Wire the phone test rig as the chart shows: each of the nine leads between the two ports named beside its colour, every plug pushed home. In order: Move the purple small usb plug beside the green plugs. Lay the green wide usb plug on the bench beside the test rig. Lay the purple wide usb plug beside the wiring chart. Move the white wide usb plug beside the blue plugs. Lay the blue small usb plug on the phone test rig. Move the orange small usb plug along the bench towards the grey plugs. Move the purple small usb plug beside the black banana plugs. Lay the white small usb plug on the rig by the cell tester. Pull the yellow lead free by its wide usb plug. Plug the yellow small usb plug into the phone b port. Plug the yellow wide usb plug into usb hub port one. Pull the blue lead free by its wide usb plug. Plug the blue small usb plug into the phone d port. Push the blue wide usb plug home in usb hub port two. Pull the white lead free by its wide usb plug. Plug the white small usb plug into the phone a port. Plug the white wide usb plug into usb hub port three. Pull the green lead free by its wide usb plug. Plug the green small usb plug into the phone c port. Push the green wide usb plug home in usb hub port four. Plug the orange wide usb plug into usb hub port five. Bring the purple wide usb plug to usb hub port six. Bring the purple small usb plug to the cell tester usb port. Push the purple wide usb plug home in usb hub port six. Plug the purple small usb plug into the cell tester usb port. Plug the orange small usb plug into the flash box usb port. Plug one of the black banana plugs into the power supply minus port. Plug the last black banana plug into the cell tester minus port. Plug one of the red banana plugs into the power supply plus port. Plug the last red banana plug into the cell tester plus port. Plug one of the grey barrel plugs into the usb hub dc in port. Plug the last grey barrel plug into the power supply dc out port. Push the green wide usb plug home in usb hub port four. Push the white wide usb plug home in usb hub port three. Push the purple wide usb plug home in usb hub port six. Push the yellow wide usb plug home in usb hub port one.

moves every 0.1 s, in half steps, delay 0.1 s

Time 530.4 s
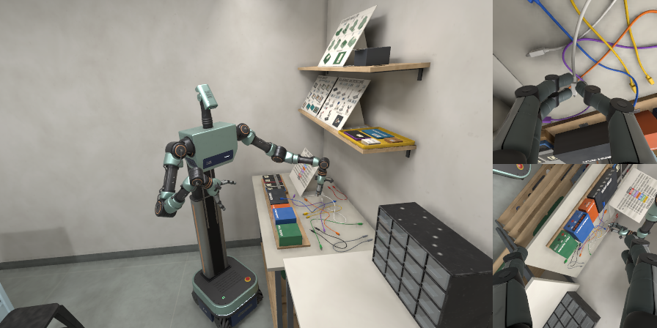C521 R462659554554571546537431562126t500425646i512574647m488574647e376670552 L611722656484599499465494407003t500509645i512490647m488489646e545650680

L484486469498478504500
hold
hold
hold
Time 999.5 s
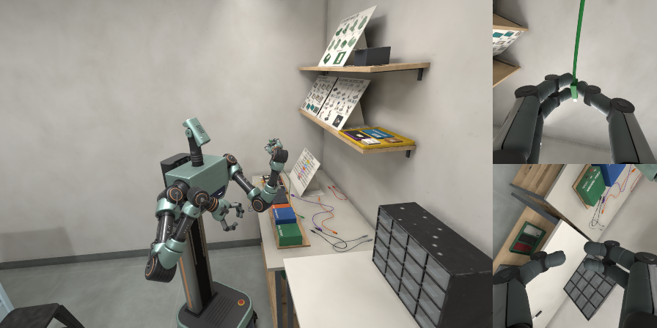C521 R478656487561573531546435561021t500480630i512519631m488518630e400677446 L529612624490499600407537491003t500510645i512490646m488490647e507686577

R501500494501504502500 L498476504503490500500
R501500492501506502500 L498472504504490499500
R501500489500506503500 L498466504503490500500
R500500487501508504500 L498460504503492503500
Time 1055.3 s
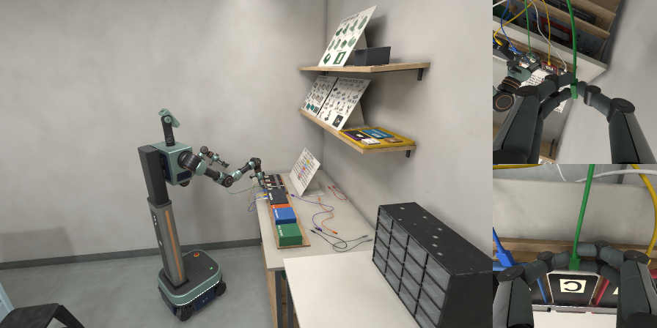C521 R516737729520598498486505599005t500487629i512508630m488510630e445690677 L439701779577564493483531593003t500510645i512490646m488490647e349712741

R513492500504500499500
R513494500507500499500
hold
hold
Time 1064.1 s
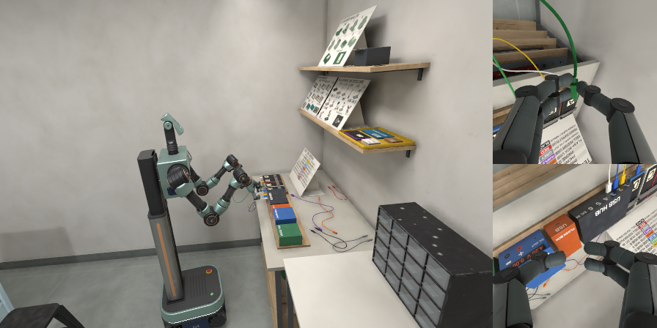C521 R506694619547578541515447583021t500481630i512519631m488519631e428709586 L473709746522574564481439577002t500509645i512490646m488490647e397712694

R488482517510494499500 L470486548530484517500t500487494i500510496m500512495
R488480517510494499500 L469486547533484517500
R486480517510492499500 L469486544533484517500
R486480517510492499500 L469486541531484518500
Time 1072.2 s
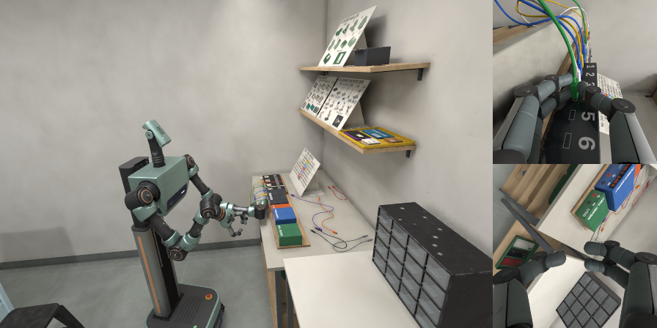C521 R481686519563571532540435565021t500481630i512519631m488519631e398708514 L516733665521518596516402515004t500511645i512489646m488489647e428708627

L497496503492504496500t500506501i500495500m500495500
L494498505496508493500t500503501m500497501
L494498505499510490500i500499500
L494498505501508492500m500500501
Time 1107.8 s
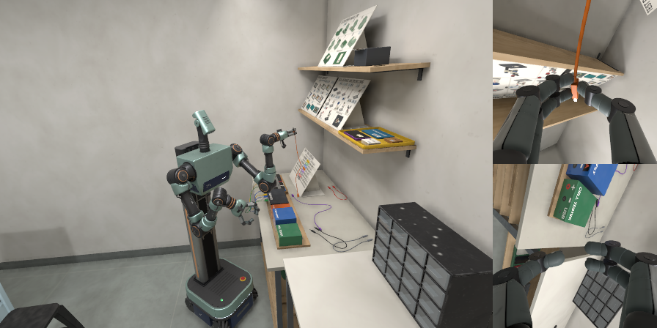C521 R496687540572567516556429543024t500479630i512520631m488520631e417711562 L569607665579499562442533574003t500511645i512491646m488491647e520686637

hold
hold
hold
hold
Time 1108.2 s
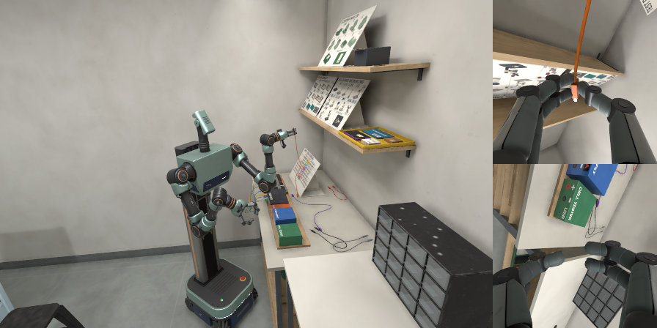C521 R496687540572567516556429543024t500479630i512520631m488520631e417711562 L569607665579499562442533574003t500511645i512491646m488491647e520686637

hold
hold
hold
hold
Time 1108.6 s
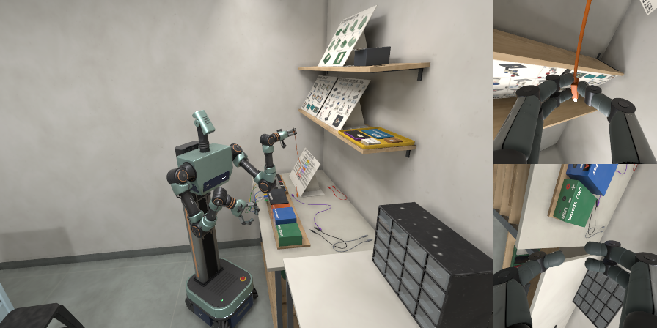C521 R496687540572567516556429543024t500479630i512520631m488520631e417711562 L569607665579499562442533574003t500511645i512491646m488491647e520686637

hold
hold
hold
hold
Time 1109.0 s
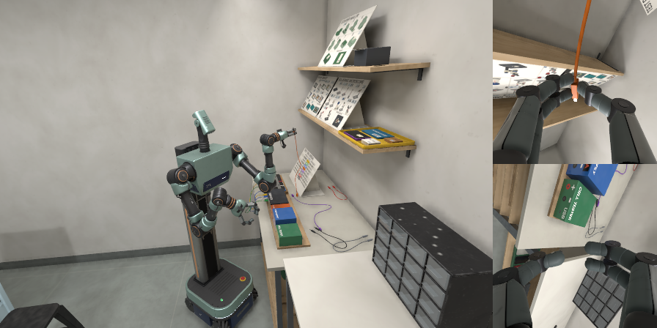C521 R496687540572567516556429543024t500479630i512520631m488520631e417711562 L569607665579499562442533574003t500511645i512491646m488491647e520686637

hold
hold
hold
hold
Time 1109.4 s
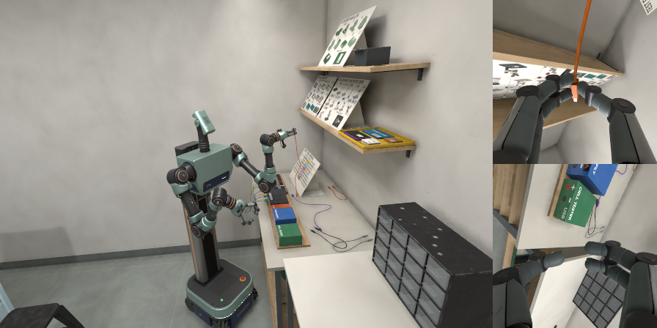C521 R496687540572567516556429543024t500479630i512520631m488520631e417711562 L569607665579499562442533574003t500511645i512491646m488491647e520686637

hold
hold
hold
L494494499
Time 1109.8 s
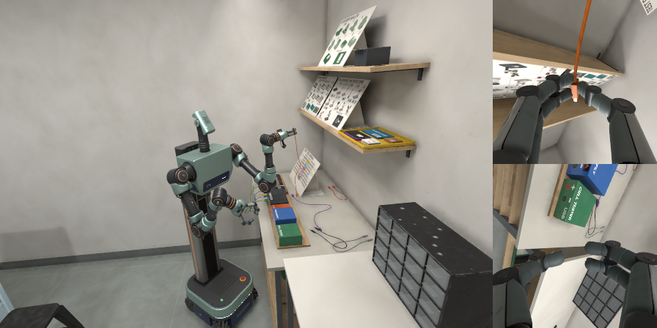C521 R496687540572567516556429543024t500479630i512520631m488520631e417711562 L569607665579499562442533574003t500511645i512491646m488491647e520686637

R497500503 L493490498501498502500
R497502503499500498500 L489484496504498502500
R496502501 L486480496507498502500
R496502501499498498500 L483474496508496501500
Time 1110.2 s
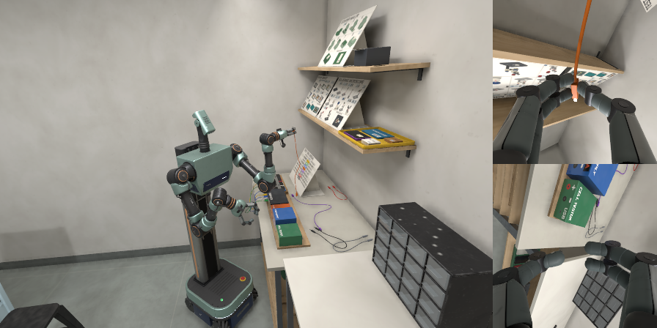C521 R496688541573567516556429543024t500479630i512520631m488520631e417711563 L568605665578499563441530574003t500511645i512491646m488491647e519685634

R497504503497498497500 L482472494510494502500
R497506503497498497500 L483476498512494505500
R495506504497498497500 L487480503513494510500
R495506504497498497500 L493486511514492514500
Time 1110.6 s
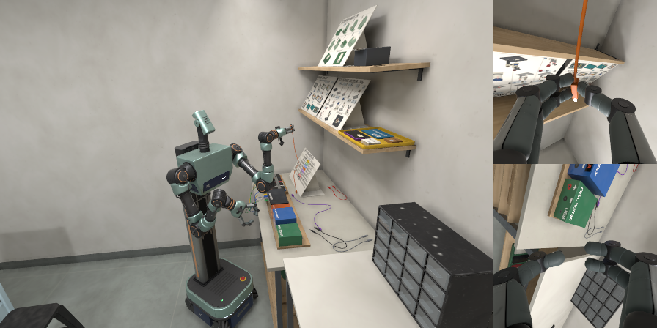C521 R496689541574566516554429545024t500479630i512520631m488520631e415712564 L565600664576497565437522574003t500511645i512491646m488491647e516681627

R495508504496498495500 L500490516515492518500
R495510504496498495500 L501492520515490521500
R494510505496498495500 L499490521516490523500
R494508505496498495500 L499490521516492526500
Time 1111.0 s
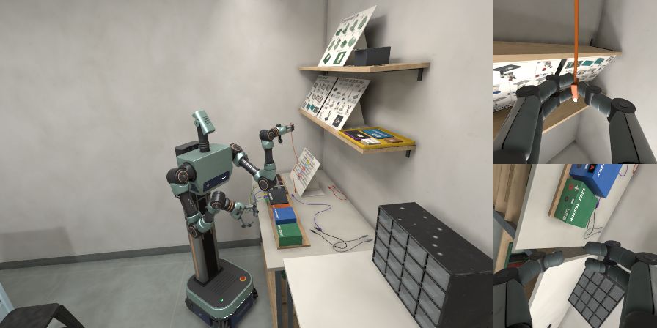C521 R495691541575564516551428547024t500479630i512520631m488520631e412714565 L565598667571499570430505571003t500511645i512491646m488491647e519678628

R493510504496498495500 L499488521516492526500
R494508505496498495500 L499488521516492523500
R494508505496498495500 L500490518515492521500
R494506505497498497500 L498492517512492521500
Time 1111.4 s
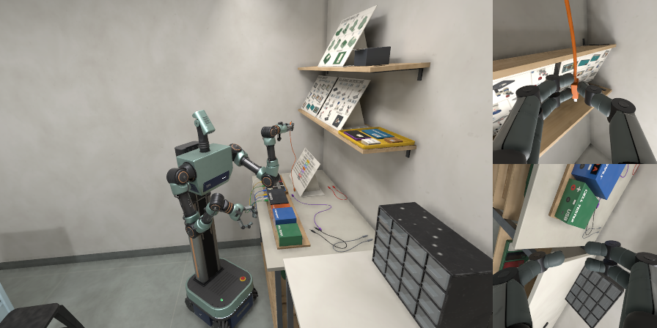C521 R494693542577562515548428550024t500479630i512520631m488520631e408715567 L565597671567503574427484566003t500511645i512491646m488491647e525674632

R494506502496498498500 L498492517511492519500
R494504502496498498500 L497492513510494515500
R495504504497498497500 L497494513507496512500
L496494511506496511500
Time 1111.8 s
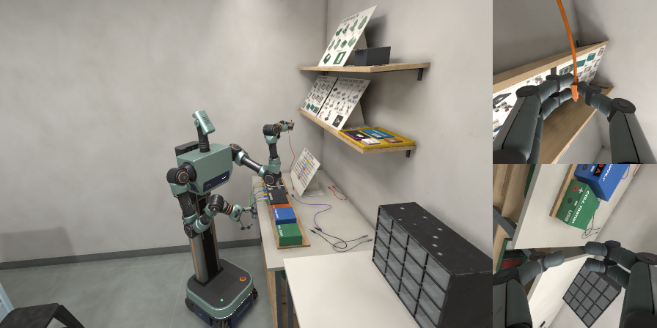C521 R493694543578561515546429553024t500479630i512520631m488520631e405716569 L565595674562505578427469561003t500511645i512491646m488491647e529671634

R497502503499500498500 L496494508505496509500
R496502501 L497496505504498507500
L497498505504498505500
hold
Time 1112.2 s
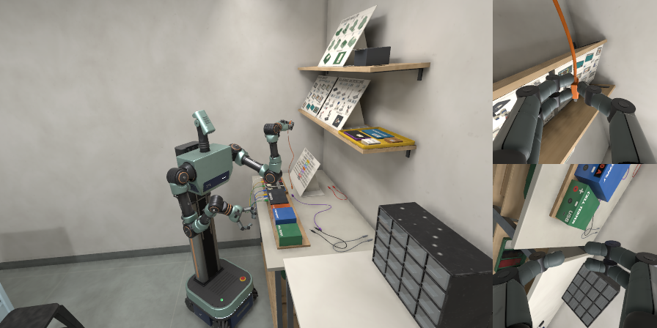C521 R493695543578560514545429553024t500479630i512520631m488520631e403716570 L565595676560507579428463558003t500511645i512491646m488491647e530670636

R498498501
hold
hold
hold
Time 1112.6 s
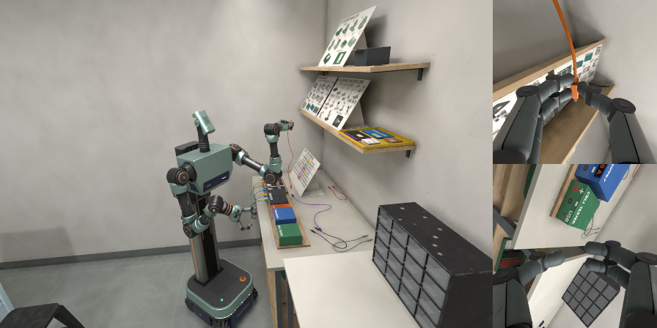C521 R493695543578560514545429553024t500479630i512520631m488520631e403716570 L565595676560506580427462557003t500511645i512491646m488491647e530670636

hold
hold
B500497501
B500490506
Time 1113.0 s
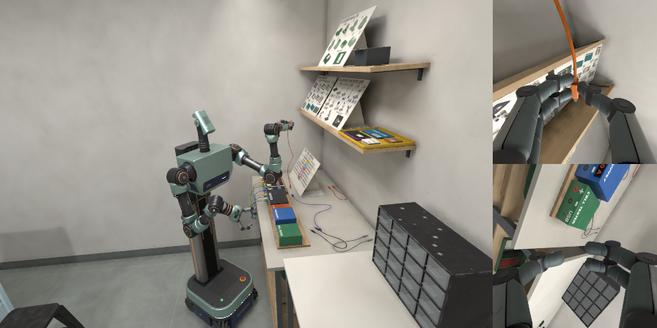C521 R493695543578560514545429553024t500479630i512520631m488520631e403716570 L565595676560506580428462557003t500511645i512491646m488491647e530670636

B500478515
B500465523
B501454530
B501445535
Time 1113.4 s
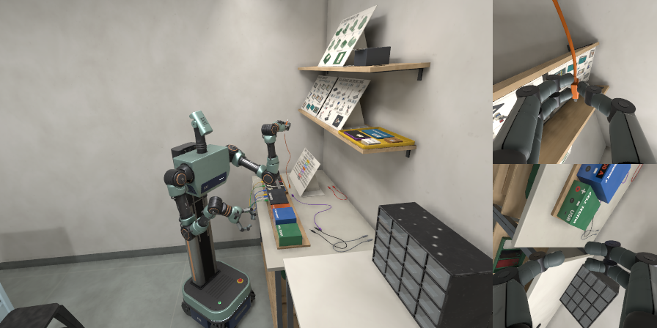C521 R491695539577561518543429556024t500479630i512520631m488520631e401716563 L557595676556507583425462554003t500511645i512491646m488491647e525670634

B502438540
B502435542
B503432545
B502435543
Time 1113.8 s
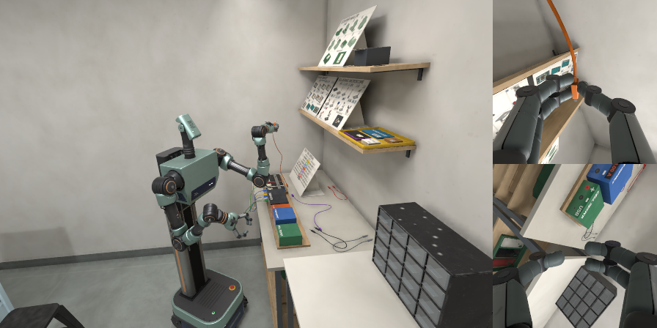C521 R486695527575560527536429560024t500479630i512520631m488520631e394716542 L535595671546506589419462545003t500511645i512491646m488491647e510670626

B502439540
B502445536
L501500507 B501452531
B500464524
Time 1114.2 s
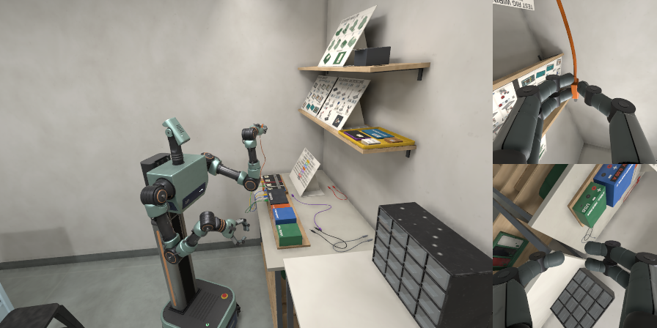C521 R484695515571560536529428564024t500479630i512520631m488520631e391716519 L516595663535506593414462535003t500511645i512491646m488491647e495670617

B500475517
B501488508
hold
hold
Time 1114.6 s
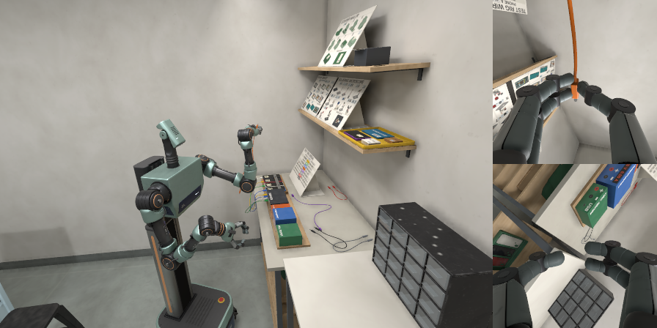C521 R483695511570560539526428565024t500479630i512520631m488520631e390716509 L509594660532506595413462531003t500511645i512491646m488491647e489670612

hold
hold
hold
hold
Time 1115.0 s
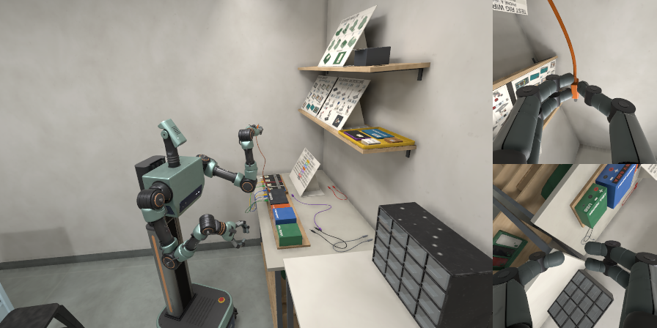C521 R483695512570560538526429565024t500479630i512520631m488520631e390716509 L510595661532506595413462532003t500511645i512491646m488491647e489670612

hold
hold
hold
hold
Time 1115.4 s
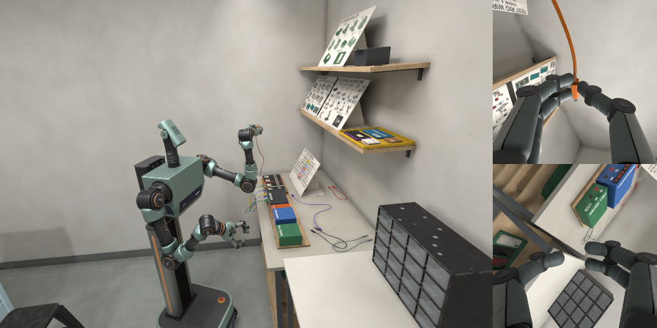C521 R483695512570560538526429565024t500479630i512520631m488520631e390716509 L510595661532506595413462532003t500511645i512491646m488491647e489670612

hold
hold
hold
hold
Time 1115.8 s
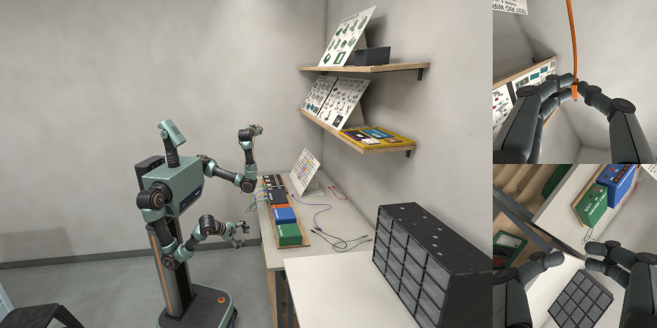C521 R483695512570560538526429565024t500479630i512520631m488520631e390716509 L509595661532506595413462532003t500511645i512491646m488491647e489670612

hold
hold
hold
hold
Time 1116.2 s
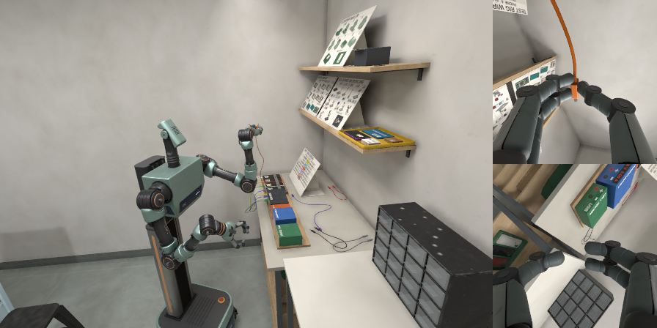C521 R483695512570560538526429565024t500479630i512520631m488520631e390716509 L509595661532506595413462531003t500511645i512491646m488491647e489670612

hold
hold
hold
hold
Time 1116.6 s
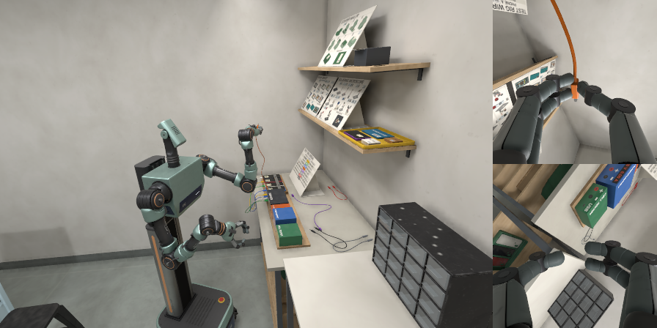C521 R483695512570560538526429565024t500479630i512520631m488520631e390716509 L510595661532506595413462532003t500511645i512491646m488491647e489670612

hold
L494502499501500502500
L493508501501498504500
L488514502501498504500
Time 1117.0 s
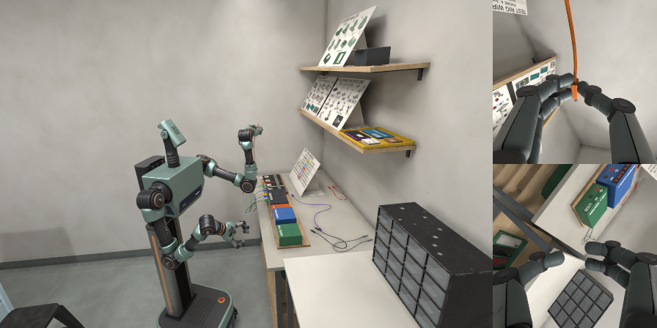C521 R483695512570560538526429565024t500479630i512520631m488520631e390716509 L509595661531506595413461531003t500511645i512491646m488491647e489670612

L487518503502498506500
L487518503502498509500
L486518502502498509500
L486518502502498509500
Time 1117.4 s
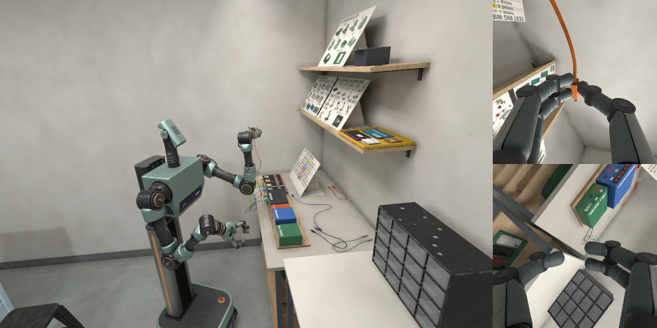C521 R483695512570560538526429565024t500479630i512520631m488520631e390716509 L507599661530506595415456529003t500511645i512491646m488491647e487674613

L486520502502496509500
L484520503502496506500
L484518503502496506500
L484518503502498509500
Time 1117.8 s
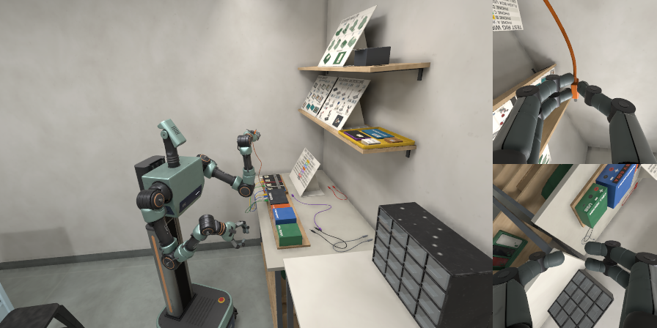C521 R483695512570560538526429565024t500479630i512520631m488520631e390716509 L504604661527506596417451527003t500511645i512491646m488491647e485678614

L486518502502498509500
L484518503502498509500
L484516503501496507500
L486514502501498507500
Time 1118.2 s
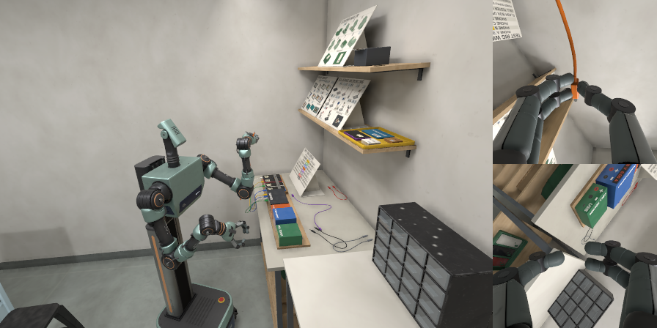C521 R483695512570560538526429565024t500479630i512520631m488520631e390716509 L502608662525506597420446525003t500511645i512491646m488491647e483682615

L490510501501498504500
L493504501
L496500501
hold
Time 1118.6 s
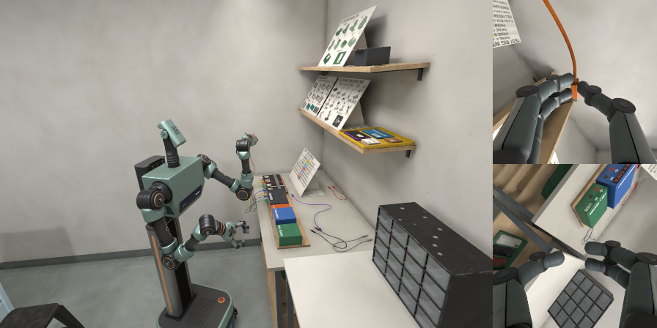C521 R483695512570560538526429565024t500479630i512520631m488520631e390716509 L500610662524506597421443523003t500511645i512491646m488491647e481684615

hold
hold
hold
hold
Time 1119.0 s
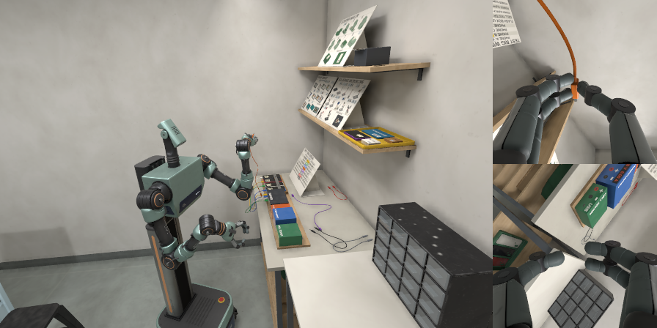C521 R483695512570560538526429565024t500479630i512520631m488520631e390716509 L500610662524506597421443523003t500511645i512491646m488491647e481684615

hold
hold
hold
hold
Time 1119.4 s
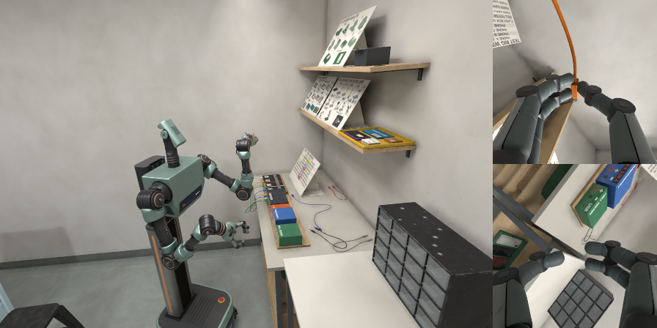C521 R483695512570560538526429565024t500479630i512520631m488520631e390716509 L500610662524506597421443523003t500511645i512491646m488491647e481684615

hold
hold
hold
hold
